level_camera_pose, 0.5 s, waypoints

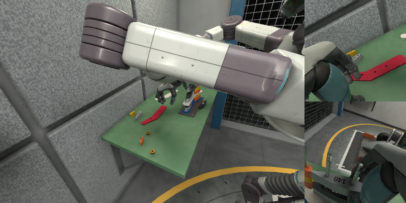R 241 431 943, 16 96 21, 82 -1 -57, 21, tips 21 39 152, 34 81 154, 10 80 153. L 61 432 762, 6 99 12, 87 0 -50, 37, tips 22 -29 153, 34 -86 155, 9 -87 154. Base. Camera 1422, -4 49 87, 100 8 0
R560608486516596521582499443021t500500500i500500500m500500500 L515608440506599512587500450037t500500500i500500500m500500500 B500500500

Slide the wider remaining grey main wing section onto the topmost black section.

R560614486515597521582499443006t502516495i499491497m500492497 L515608440506599511587500450037
